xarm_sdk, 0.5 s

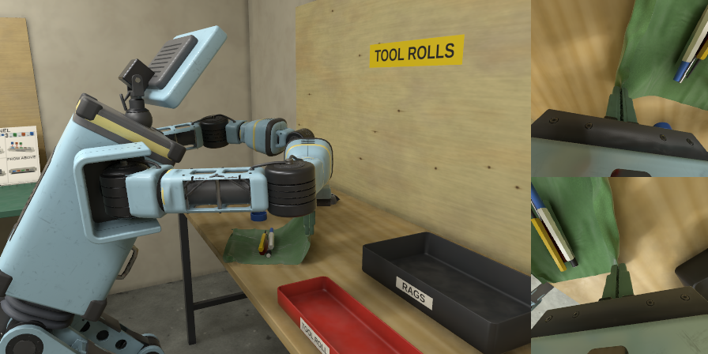R 536 -178 85, 1 0 -100, 89 -45 1, 2. L 623 -4 90, 8 -4 -100, -90 43 -9, 2. Base. Camera 11 -1136 501, 37 90 -24, 92 -39 -2
right.set_servo_cartesian([536.0, -178.3, 85.2, 179.7, -0.4, 63.1])
right.set_gripper_position(14)
left.set_servo_cartesian([622.6, -3.9, 90.4, -174.7, 0.0, -115.8])
left.set_gripper_position(14)
base.move(0.0, 0.0, 0.0)

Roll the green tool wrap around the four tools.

right.set_servo_cartesian([498.0, -159.0, 120.8, 179.8, -0.4, 63.2])
right.set_gripper_position(6)
left.set_servo_cartesian([588.3, 16.7, 123.3, -177.7, -0.2, -118.0])
left.set_gripper_position(0)
base.move(-0.1, 0.2, 0.0)
